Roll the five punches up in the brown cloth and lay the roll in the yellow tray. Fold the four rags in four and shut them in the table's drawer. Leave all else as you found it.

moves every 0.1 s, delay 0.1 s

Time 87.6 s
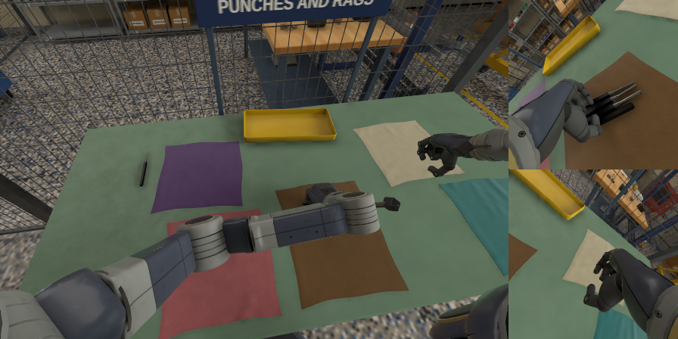C552 R620621349499600500488500599013t517527607i517567607m507543574r490541566l478539559e611603256 L549646328500600500511500401012t517472607i518434608m506456570r490460561l478460555e475609290 E500552

Lm500500504r500500504l501502503
Lr500499503
Lr500500502l500500502
Lm500500501
hold
L499497499l500499501
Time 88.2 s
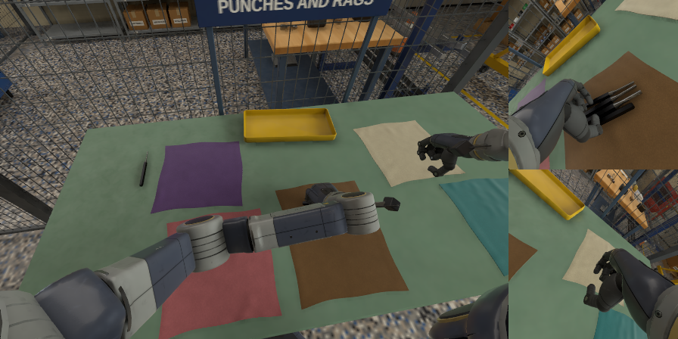C552 R620621349499600500488500599013t517527607i517567607m507543574r490541566l478539559e611603256 L549646328500600500511500401012t517472607i518434608m506456574r490460566l478462559e475609290 E500552

L499489499
L499480499
L498474499
L495470500
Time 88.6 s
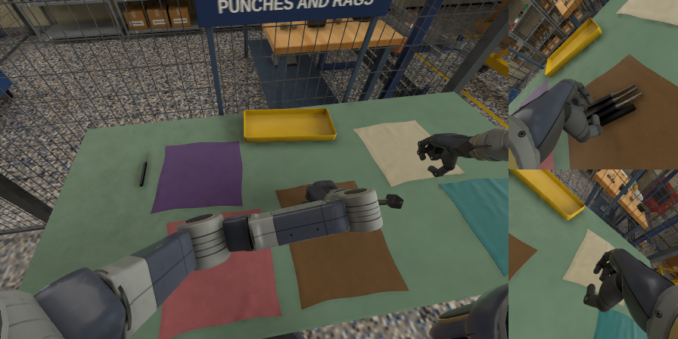C552 R620621349499600500488500599013t517527607i517567607m507543574r490541566l478539559e611603256 L549639328500600500511500401013t517473607i518434608m506456574r490460566l478461560e476607291 E500552

L485473503500504500500e489495511
L473479506500509500500
L461488509500513500500
L453496510500515500500
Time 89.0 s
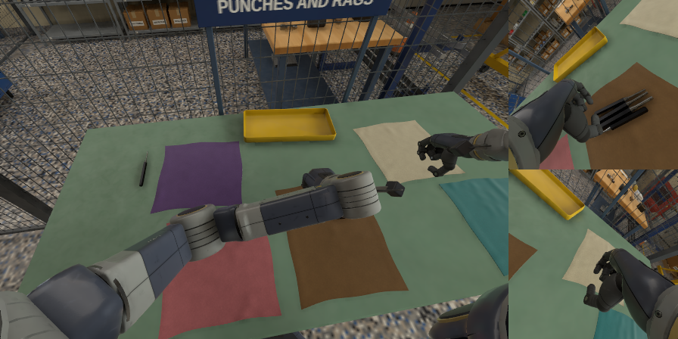C552 R619621350499600500488500599013t517527607i517567607m507543574r490541566l478539559e611603256 L541630330500600500502500400013t517473607i518434608m506456574r490460566l478461560e465608295 E500552

L450499511500515500500
L450500511500515501500
L451500511500515501500e454513486
L451500511500516500500e457511483
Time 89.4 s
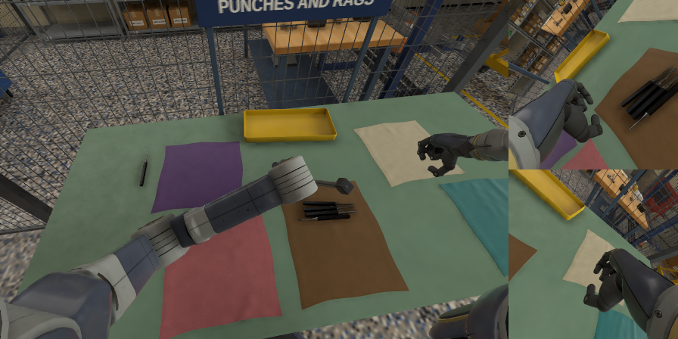C552 R620621349499600500488500599013t517527607i517567607m507543574r490541566l478539559e611603256 L520630335500600500479500402013t517473607i518434608m506456574r490460566l478461560e445616289 E500552

L450499512500516500500e461510479
L450499512500515500500e466508478
L450499511500515500500
L450500511500516501500
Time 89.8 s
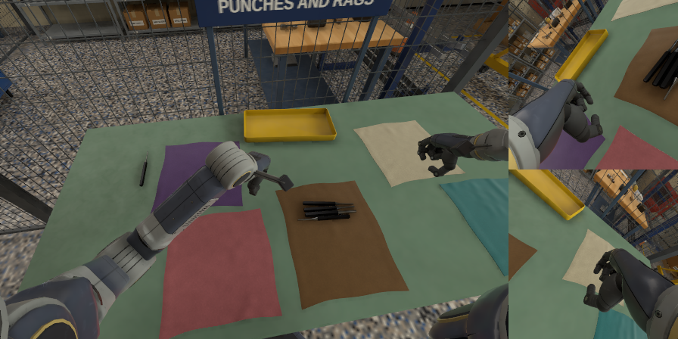C552 R620621349499600500488500599013t517527607i517567607m507543574r490541566l478539559e611603256 L496630341501600500454500411013t517473607i518434608m506456574r490460566l478461560e429620279 E500552

L450500512500516501500
L450500512500516500500
L449499511500516500500
L449499511500515500500
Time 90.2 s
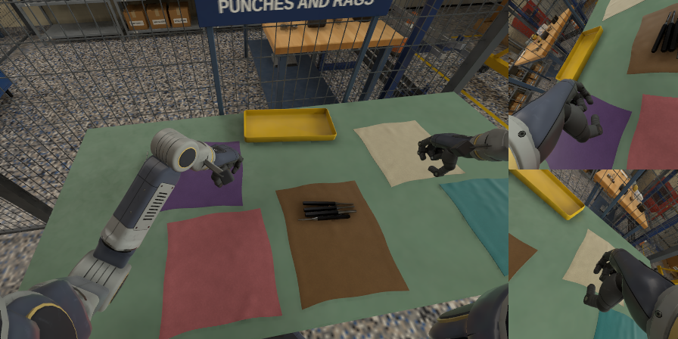C552 R620621349499600500488500599013t517527607i517567607m507543574r490541566l478539559e611603256 L474630347500600500434500425013t517473607i518434608m506456574r490460566l478461560e420619273 E500552

L450500512500515500500e477488501
L450500512500516501500
L450499511500516501500
L451499511500516500500
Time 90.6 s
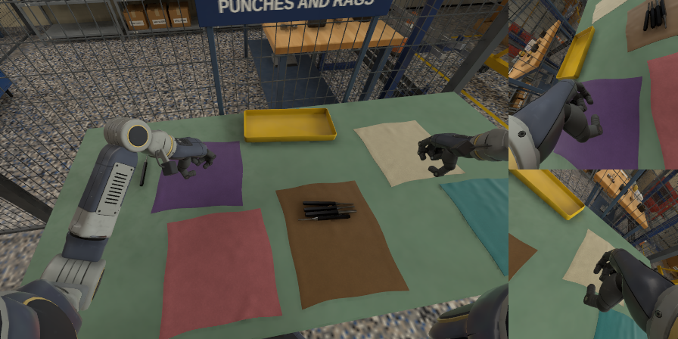C552 R620621349499600500488500599013t517527607i517567607m507543574r490541566l478539559e612603256 L453630352500600500418500442013t517473607i518434608m506456574r490460566l478461560e411614274 E500552

L451499511500516500500
L450499511500515500500
L451500511500515500500
L452500511500515500500
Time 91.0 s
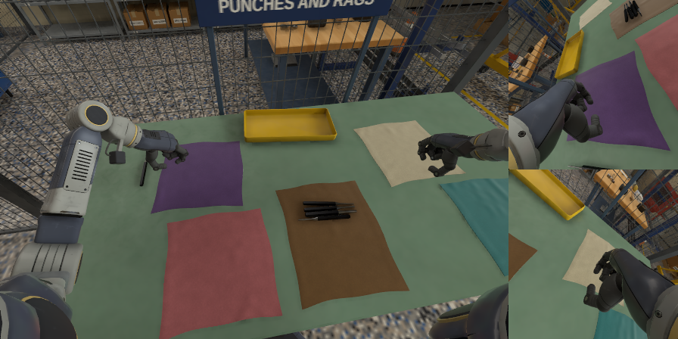C552 R620621349500600500488500599013t517527607i517567607m507543574r490541566l478539559e612603256 L431630357500600500407500463013t517473607i518434608m506456574r490460566l478461560e404605279 E500552

L455501511500515501500
L460503510501513501500
L469510508501509500500
L477518506500505501500
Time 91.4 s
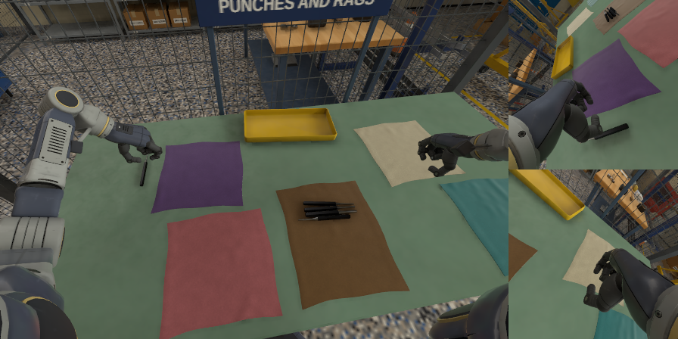C552 R620621349500600500488500599013t517527607i517567607m507543574r490541566l478539559e612603256 L415631361500600500402501480013t517473607i518434608m506456574r490460566l478461560e401594287 E500552

L485521505500502501500
L490519504
L495511502
hold
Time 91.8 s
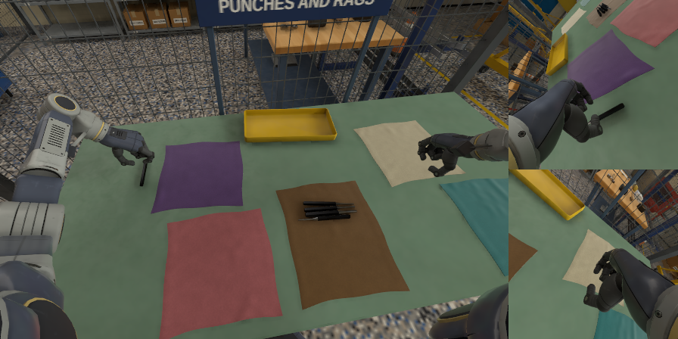C552 R620621349500600500488500599013t517527607i517567607m507543574r490541566l478539559e612603256 L409639364500600500402500483013t517473607i518434608m506456574r490460566l478461560e402592290 E500552

hold
hold
hold
hold
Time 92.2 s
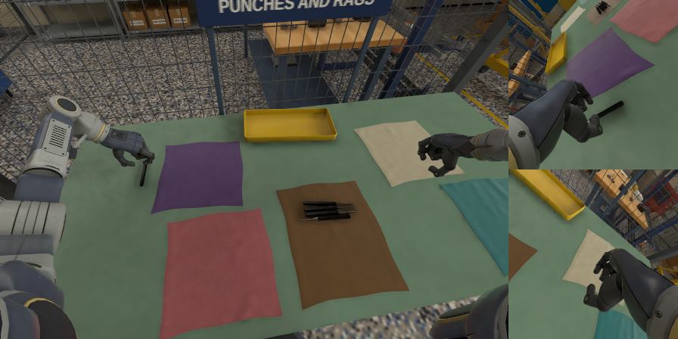C552 R620621349500600500488500599013t517527607i517567607m507543574r490541566l478539559e612603256 L409640364500600500402500483013t517473607i518434608m506456574r490460566l478461560e402592290 E500552

hold
L501500499
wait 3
L499502499
L499506498500501500500
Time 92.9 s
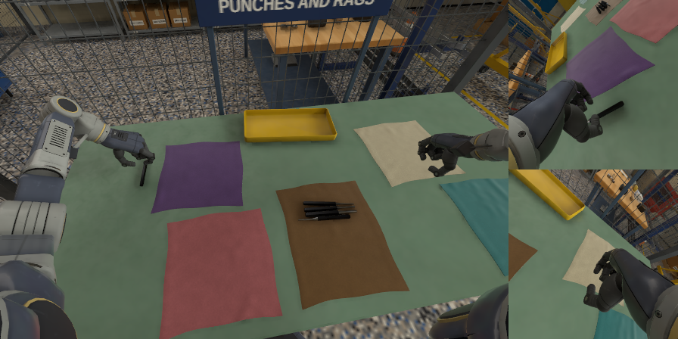C552 R620621349500600500488500599013t517527607i517567607m507543574r490541566l478539559e612603256 L409640364500600500402500483013t517473607i518434608m506456574r490460566l478461560e402593290 E500552

L499509498500502500500
L498510498
L498510499500501500500
L499510499e501497502
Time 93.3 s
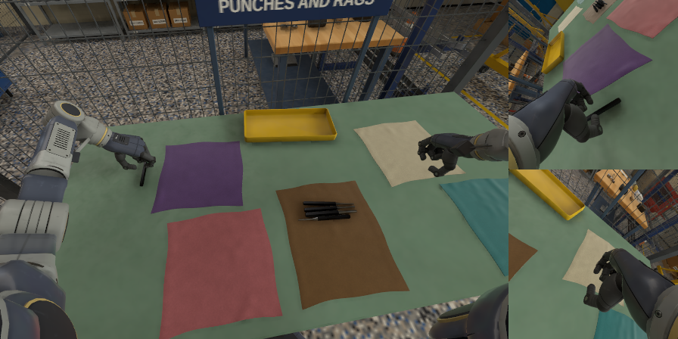C552 R620621349500600500488500599013t517527607i517567607m507543574r490541566l478539559e612603256 L409645364500600500401500485013t517473607i518434608m506456574r490460566l478461560e403593291 E500552

L500510499
L500510498
L500509498
L500507499
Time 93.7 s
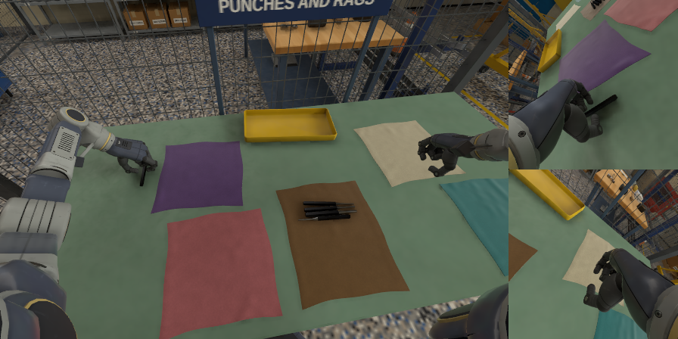C552 R620621349500600500488500599013t517527607i517567607m507543574r490541566l478539559e612603256 L409650363500600500401500485013t517473607i518434608m506456574r490460566l478461560e403593291 E500552

hold
L500501499
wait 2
Lt501496499i500504500
Lt500495499i500505500
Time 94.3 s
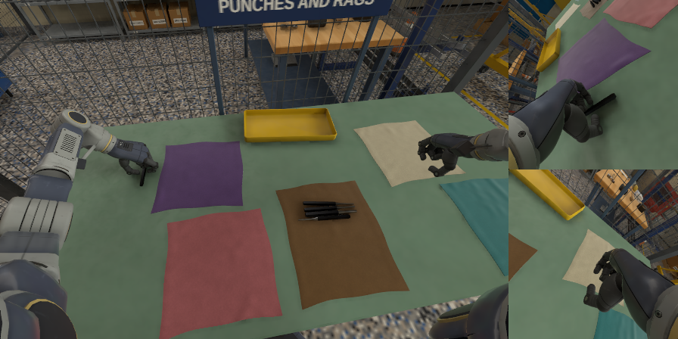C552 R620621349500600500488500599013t517527607i517567607m507543574r490541566l478539559e612603256 L409650364500600500401500485011t517472607i518435608m506456574r490460566l478461560e404593291 E500552

Lt500495500
Li500505500
Li500505500
Lt500499500
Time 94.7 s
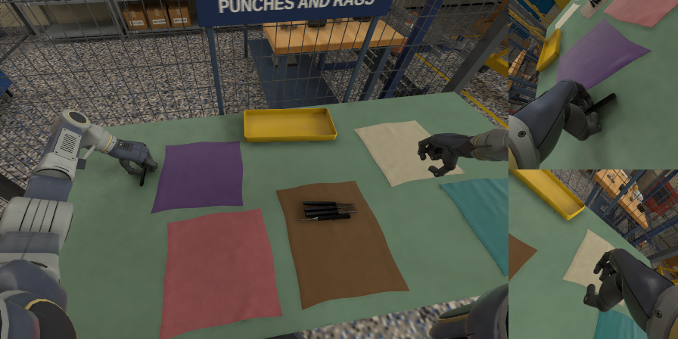C552 R620621349500600500488500599013t517527607i517567607m507543574r490541566l478539559e612603256 L409650364500600500401500485004t517467607i518440608m506456574r490460566l478461560e404593291 E500552

Lt500498500i500505500
Li500499500
Lt500499499i500502499m500500499r500500499
Lt501498498i501503498m500500497r500500497l501500497
hold
Lt501497498i501504498m500500497r500500497
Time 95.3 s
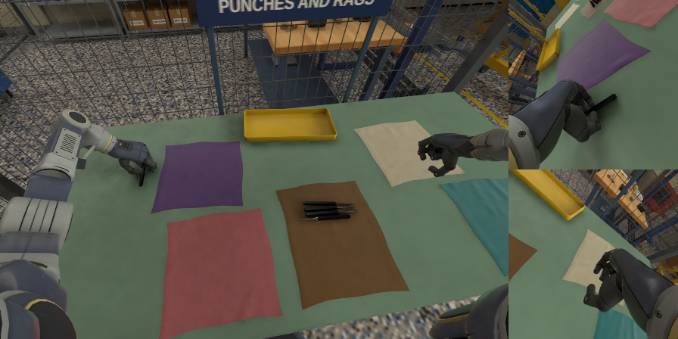C552 R620621349500600500488500599013t517527607i517567607m507543574r490541566l478539559e612603256 L409650364500600500401500485002t517466606i519443607m506456572r490460564l479461558e404593291 E500552

Li500504499m500500497r500500497l501500498
Lm500500497l501500498
Lt500497499m500500497r500500497l500500498
Lm500500497l500500498
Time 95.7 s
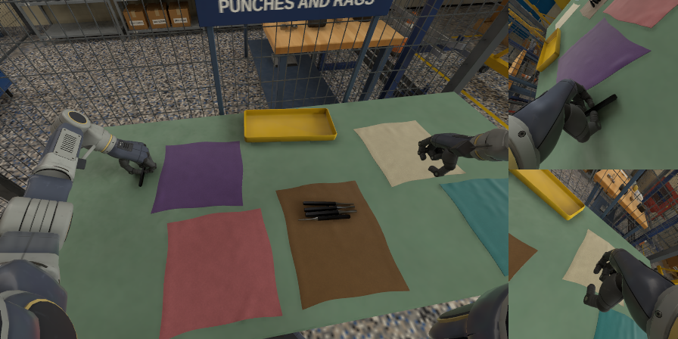C552 R620621349500600500488500599013t517527607i517567607m507543574r490541566l478539559e612603256 L409650364500600500401500485001t518466606i519443608m506456569r490460561l479461555e404593291 E500552

L500498499
L500495499m500500497r500499498l500499498
L500492499
L500491498
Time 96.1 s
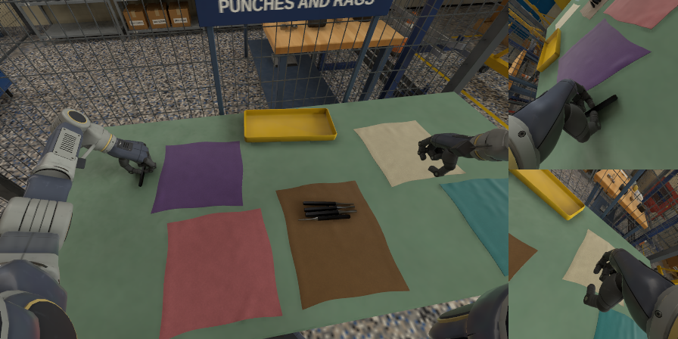C552 R620621349500600500488500599013t517527607i517567607m507543574r490541566l478539559e612603256 L409649363500600500401500485001t518466606i519444608m506456565r490460558l479460553e403593291 E500552

L500490498t500496499i501504498r499498499l500499499
L500490499
L500489500
L500490499
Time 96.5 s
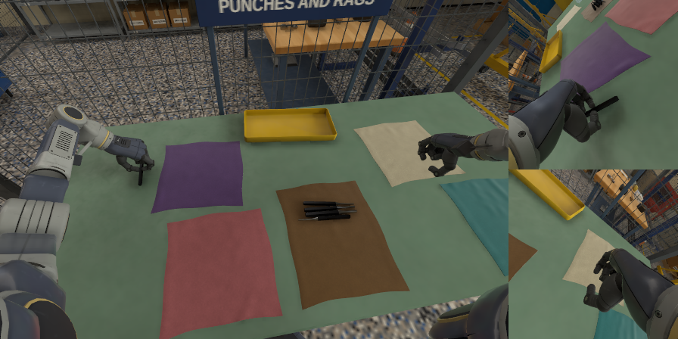C552 R620621349500600500488500599013t517527607i517567607m507543574r490541566l478539559e612603256 L409645364500600500401500485000t518465606i519444608m506456565r490458557l478459552e403592291 E500552

L500492498
L500494498
L500496499
hold
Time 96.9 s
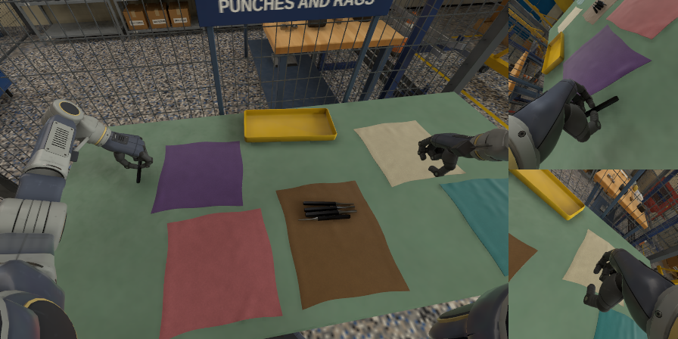C552 R620621349500600500488500599013t517527607i517567607m507543574r490541566l478539559e612603256 L409642363500600500401500485000t518465606i519444608m506456565r490458557l478459552e402592290 E500552

hold
L502492498
L503485497
L505481497
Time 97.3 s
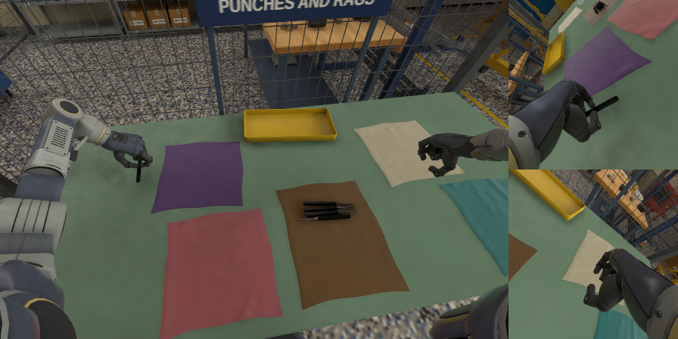C552 R620621349500600500488500599013t517527607i517567607m507543574r490541566l478539559e612603256 L409639363500600500401500485000t518465606i519444608m506456565r490458557l478459552e402592290 E500552

L508480496
L515484495500497500500
L521489493500494500500e498512488
L527493491500492500500
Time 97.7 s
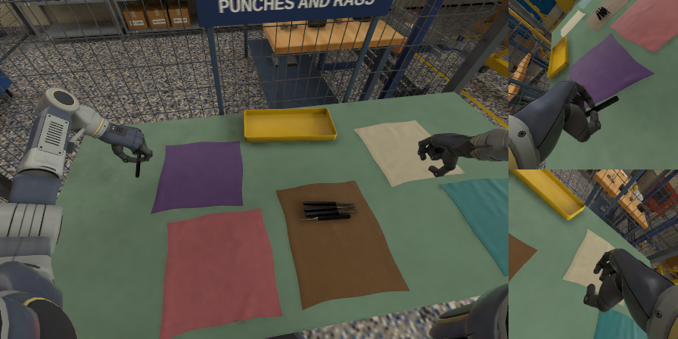C552 R620621349500600500488500599013t517527607i517567607m507543574r490541566l478539559e612603256 L415632361499600500402499480000t518465606i519444608m506456565r490458557l478459552e400595286 E500552

L531497491500490499500
L534499490500489499500
L536499490500489500500
L537499490500489500500
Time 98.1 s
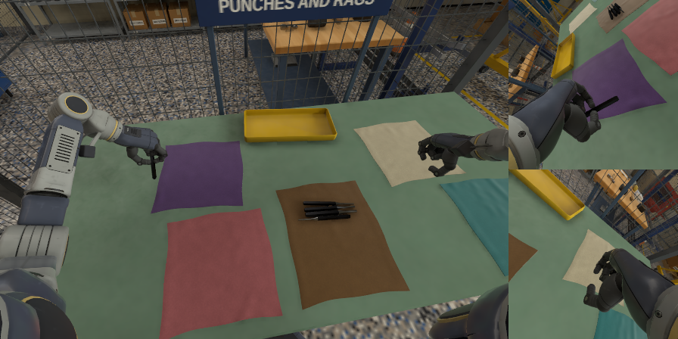C552 R620621349500600500488500599013t517527607i517567607m507543574r490541566l478539559e612602256 L428632358500600500406500467000t518465606i519444608m506456565r490458557l478459552e404604280 E500552

L537499490500489499500
L537498489500489499500
L537498489500489500500e511513491
L537499490500489500500e511511493
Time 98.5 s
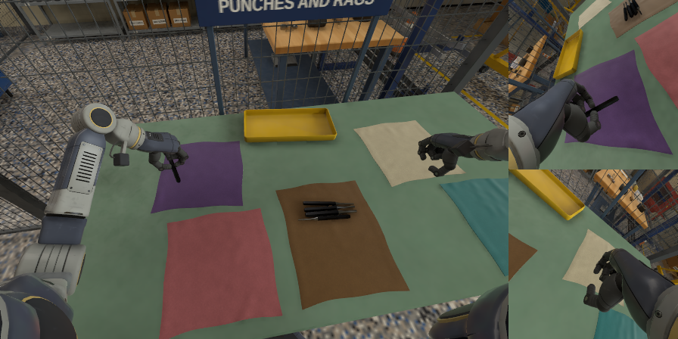C552 R620621349500600500488500599013t517527607i517567607m507543574r490541566l478539559e612602256 L445631354500600500412500452000t518465606i519444608m506456565r490458557l478459552e409612275 E500552

L537499490500488500500e512511494
L537499489500488499500
L537499489500489499500
L537499490500489500500
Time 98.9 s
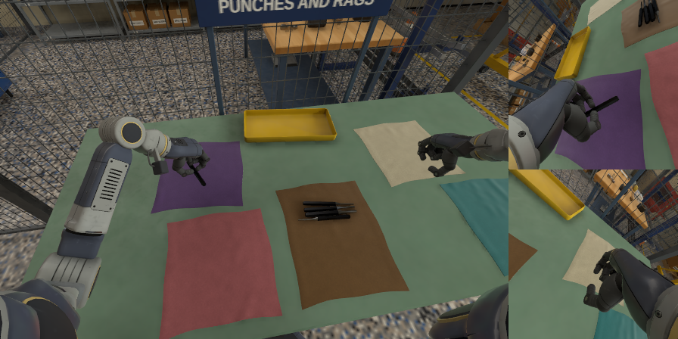C552 R620621349500600500488500599013t517527607i517567607m507543574r490541566l478539559e611603256 L461631350500600500422500437000t518465607i519444608m506456565r490458557l478459552e415617273 E500552

L537499490500489500500
L537498490500489500500
L537498489500489500500
L537499489501488500500
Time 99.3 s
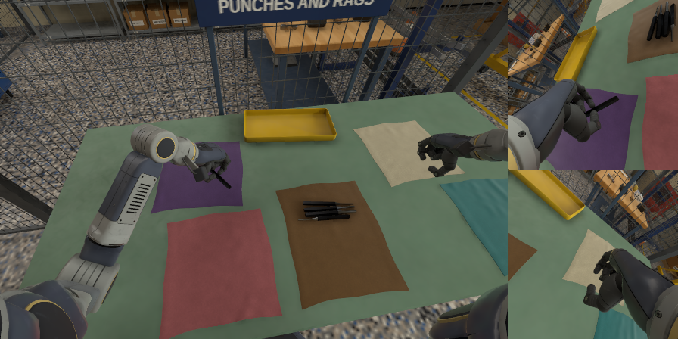C552 R620621349500600500488500599013t517527607i517567607m507543574r490541566l478539559e611603256 L478631346500600500434500425000t518465607i519444608m506456565r490458557l478459552e421619275 E500552

L536499490501488500500
L536499490500489500500e514498513
L537499489500489499500e516496516
L537499489500489499500
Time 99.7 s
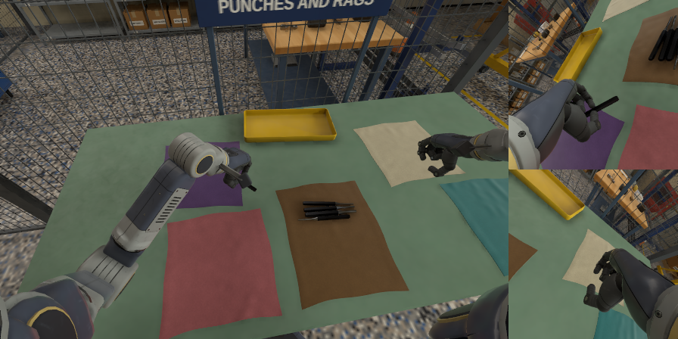C552 R620621349500600500488500599013t517527607i517567607m507543574r490541566l478539559e611603256 L496631342500600500450500413000t518465607i519444608m506456565r490458557l478459552e428619279 E500552

L536498490500489500500
L536498490500488500500
L536498489500488500500
L536499489500489500500
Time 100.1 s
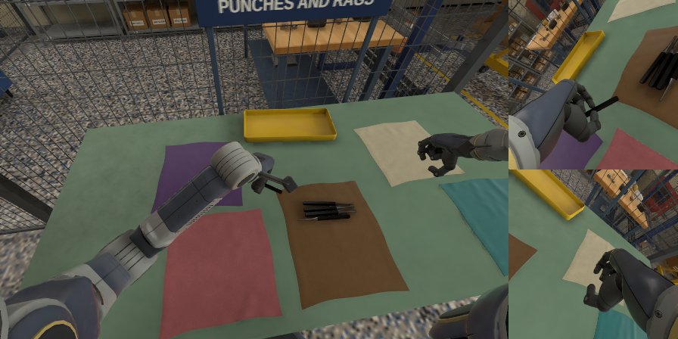C552 R620621349500600500488500599013t517527607i517567607m507543574r490541566l478539559e611603256 L510630338500600500464500407000t518465607i519444608m506456565r490458557l478459552e439617287 E500552

L537499490501489499500
L537498490501488499500
L536498490500488500500e535485515
L536498489500489500500
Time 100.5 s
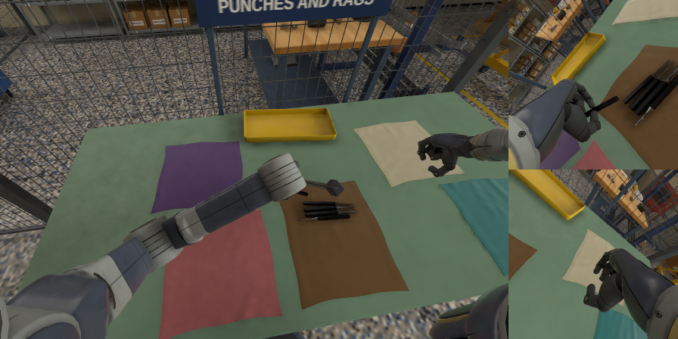C552 R620621349500600500488500599013t517527607i517567607m507543574r490541566l478539559e611603256 L527630334500600500481500402000t518465607i519444608m506456565r490458557l478459552e454612293 E500552

L535498489500489500500
L534498490500490499500
L532499491500490499500
L528501491500490500500
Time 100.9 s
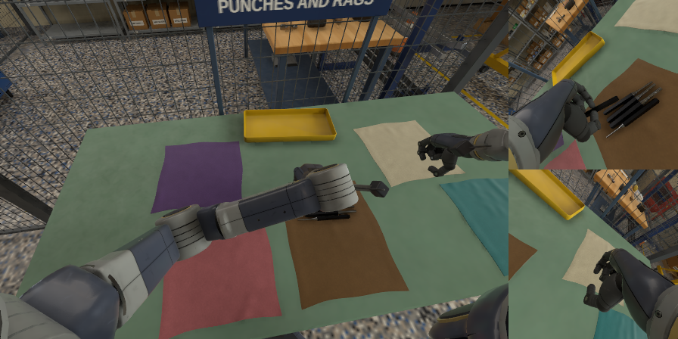C552 R620621349500600500488500599013t517527607i517567607m507543574r490541566l478539559e611603256 L542630330500600500497500400000t518465607i519444608m506456565r490458557l478459552e470606295 E500552

L524504493500492500500
L516510495501495499500
L507516497
L501518498500500500500
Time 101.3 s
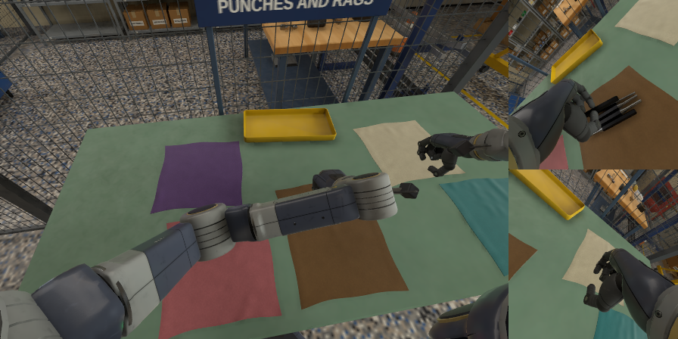C552 R619621349499600500488500599013t517527607i517567607m507543574r490541566l478539559e611603256 L552635328500600501508501400000t518465607i519444608m506456565r490458557l478459552e478604293 E500552

L500515499
L499509499
hold
L499499499
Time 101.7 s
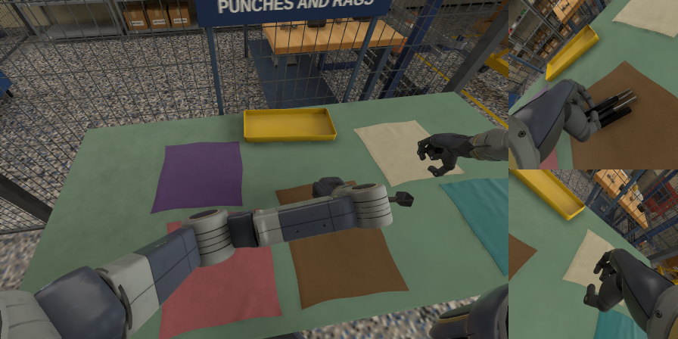C552 R620621349499600500488500599013t517527607i517567607m507543574r490541566l478539559e611603256 L552639328500600500508500400000t518465607i519444608m506456565r490458557l478459552e477606292 E500552

hold
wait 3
L498498499
hold
Lt500497499i501505497
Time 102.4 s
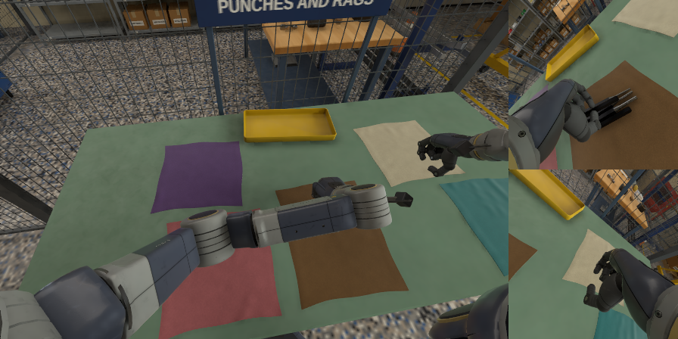C552 R620621349499600500488500599013t517527607i517567607m507543574r490541566l478539559e611603256 L552639328500600500508500400000t518465607i519444608m506456565r490458557l478459552e477606292 E500552

hold
hold
L499502499
L499505499
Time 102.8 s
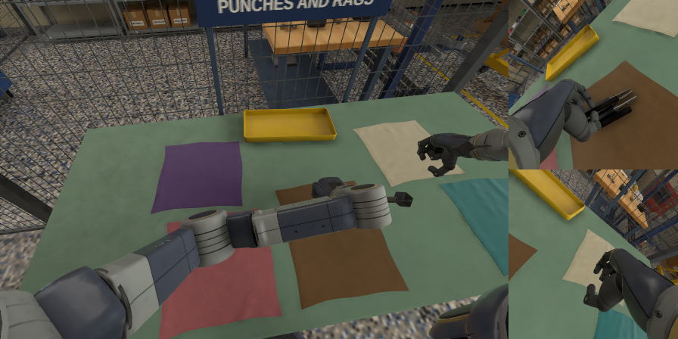C552 R620621349499600500488500599013t517527607i517567607m507543574r490541566l478539559e611603256 L552639328500600500507500400000t518466607i519445608m506456565r490458557l478459552e477606291 E500552

L499507499500499500500
L499507499
L499508499e499500501
L499508499
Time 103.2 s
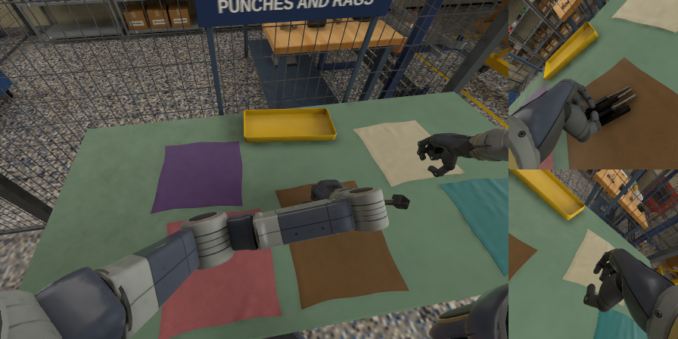C552 R620621349499600500488500599013t517527607i517567607m507543574r490541566l478539559e611603256 L552643328500600500508500400000t518466607i519445608m506456565r490458557l478459552e477606291 E500552

L499507499
L499506498
hold
L499500499
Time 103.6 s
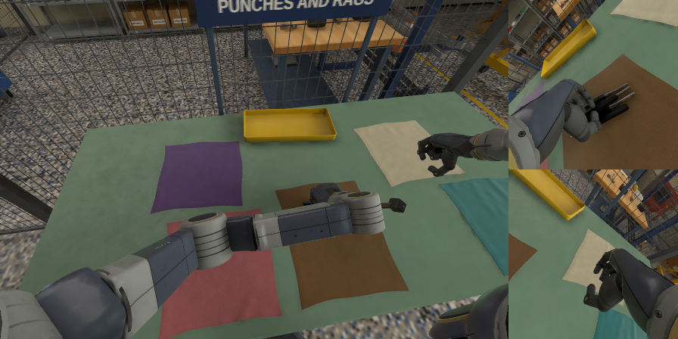C552 R620621349499600500488500599013t517527607i517567607m507543574r490541566l478539559e611603256 L552646327500600500508500400000t518466607i519445608m506456565r490458557l478459552e477607291 E500552

hold
hold
Lt500498499i500502499
Lt501500500i500501500
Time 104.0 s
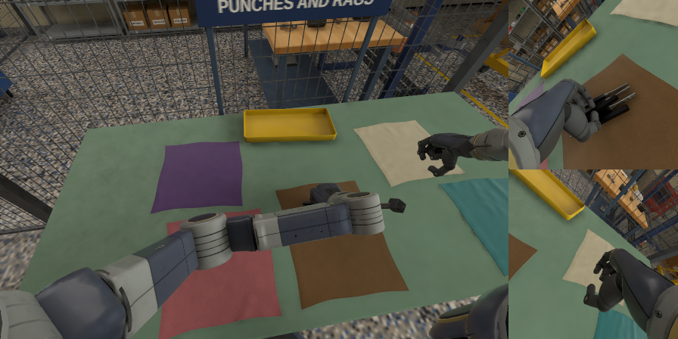C552 R620621349499600500488500599013t517527607i517567607m507543574r490541566l478539559e611603256 L552646328500600500508500400000t518466607i519445608m506456565r490458557l478459552e477607291 E500552

Lt500502500i500498500
Lt500503500i500497500
Lt500504500i500496500
Lt499506500i499492500m500500502r500500502l500500502
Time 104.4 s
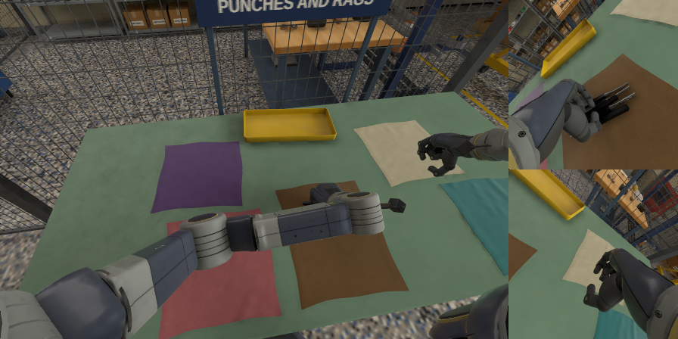C552 R620621349499600500488500599013t517527607i517567607m507543574r490541566l478539559e611603256 L552646328500600500508500400006t518469607i519441608m506456565r490458557l478459552e477607291 E500552

Lt500503500m500501506
Lm500501507r500502506l501502505
Lt500499500m500500506l500501503
Lm500499504r500501504l500500503
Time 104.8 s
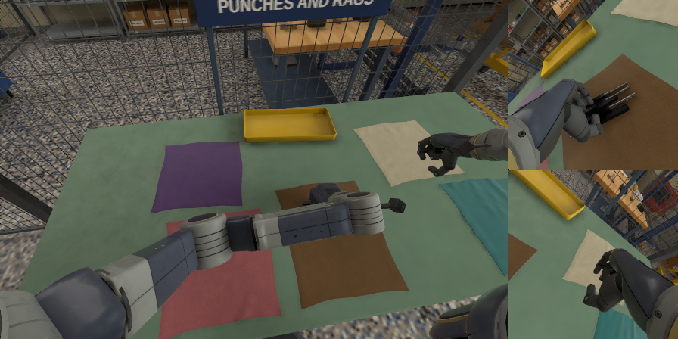C552 R620621349499600500488500599013t517527607i517567607m507543574r490541566l478539559e611603256 L552646328500600500508500400010t518471607i518435608m506457571r490460563l478461556e477607291 E500552

Lr500500502l500500502
Lr500500502
Lm500500501r500500502
Ll501500501
hold
L499494499l501500501
